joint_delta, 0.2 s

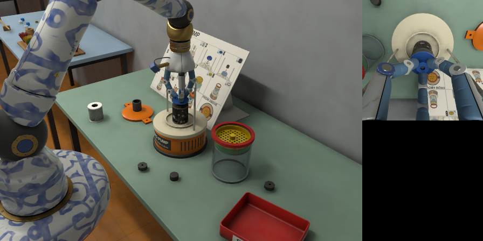R joints -8 30 17 92 -10 60 -40, 520 172 177, 0 0 -100, 37 93 0, 18, tips 0 -16 146, 14 9 146, -15 9 146. Torso joints 465. Base. Camera 85 -644 665, 40 75 -53, 88 -47 0

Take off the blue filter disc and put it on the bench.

R504474506480509546494485t500511495i489493493m513492493 B500500500
